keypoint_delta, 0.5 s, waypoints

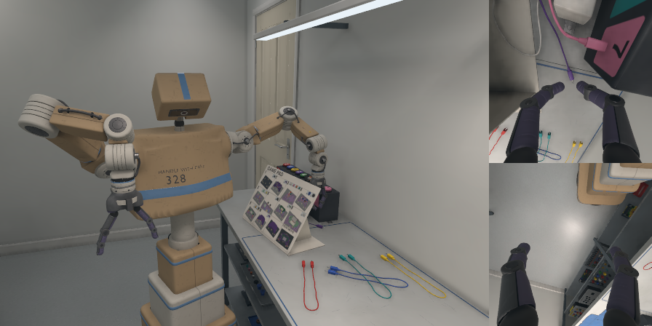R -314 429 812, 0 100 0, 80 0 60, 126, tips 0 -74 146, 0 74 147. L 345 594 1468, 4 100 1, 83 -4 55, 19, tips 0 18 146, 0 -17 147. Base. Camera 699, 0 25 97, 100 0 0

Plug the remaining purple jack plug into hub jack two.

R500500500500500500500500500i500500500 L506542496495501503499500498t500500500i500500500 B500500500
